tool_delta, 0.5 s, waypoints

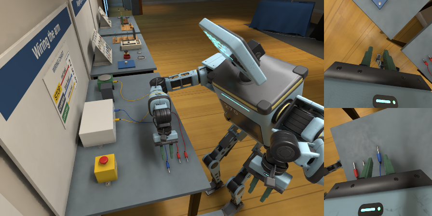R 14 748 592, 9 92 -39, -98 2 -20, 31. L 312 624 334, -14 98 -15, -67 1 74, 31. Base. Camera 818, -1 61 80, 100 2 0

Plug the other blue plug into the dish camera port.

R481501550498500501500 L500500500 B500500500
